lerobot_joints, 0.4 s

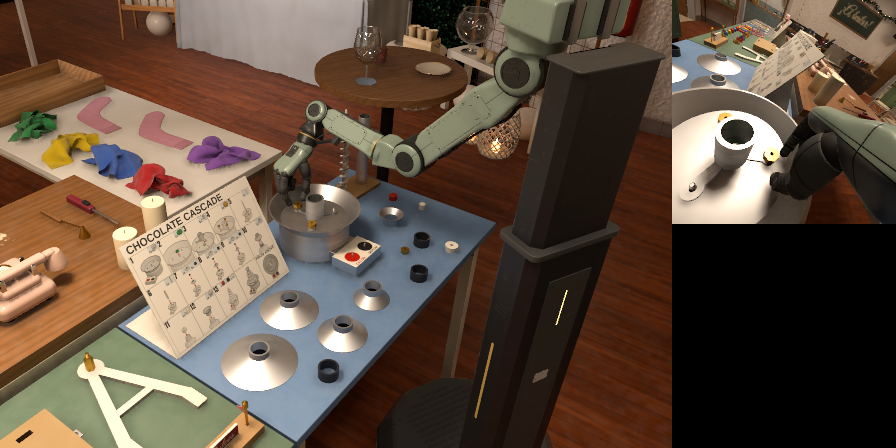R joints -22 34 65 39 -96 -67, 563 343 122, -17 -2 -99, -14 99 1, 16, tips 19 31 149, 20 80 150, 8 53 90, -13 48 79. Torso joints 728. Base. Camera -892 995 1113, 73 -40 -56, -46 -89 3
{"j1.pos": -22.4, "j2.pos": 34.1, "j3.pos": 65.0, "j4.pos": 38.6, "j5.pos": -96.0, "j6.pos": -66.9, "grip.pos": 14, "thumb_x.pos": 19.1, "thumb_y.pos": 30.9, "thumb_z.pos": 148.6, "index_x.pos": 20.1, "index_y.pos": 80.2, "index_z.pos": 150.1, "middle_x.pos": 7.8, "middle_y.pos": 52.7, "middle_z.pos": 89.6, "ring_x.pos": -13.2, "ring_y.pos": 48.4, "ring_z.pos": 79.2, "t1.pos": 728.3, "forward.pos": 0.0, "left.pos": 0.0, "turn_left.pos": 0.0}

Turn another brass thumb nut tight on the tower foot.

{"j1.pos": -24.4, "j2.pos": 31.5, "j3.pos": 69.7, "j4.pos": 38.4, "j5.pos": -96.1, "j6.pos": -64.2, "grip.pos": 15, "thumb_x.pos": 19.2, "thumb_y.pos": 30.7, "thumb_z.pos": 148.6, "index_x.pos": 20.1, "index_y.pos": 80.2, "index_z.pos": 149.1, "middle_x.pos": 7.8, "middle_y.pos": 52.8, "middle_z.pos": 89.7, "ring_x.pos": -13.3, "ring_y.pos": 48.4, "ring_z.pos": 79.3, "t1.pos": 728.3, "forward.pos": 0.0, "left.pos": 0.0, "turn_left.pos": 0.0}
